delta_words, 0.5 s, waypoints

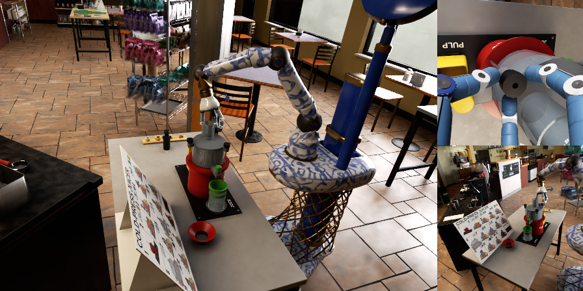R 39 606 1211, 32 91 -25, -17 -21 -96, 30, tips 0 -21 145, 21 14 147, -20 11 146. Base. Camera 878, 4 50 87, 100 -9 0

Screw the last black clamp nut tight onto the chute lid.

R near 1 ccw 5 close 5t500502501i495495499m504498500 B500500500
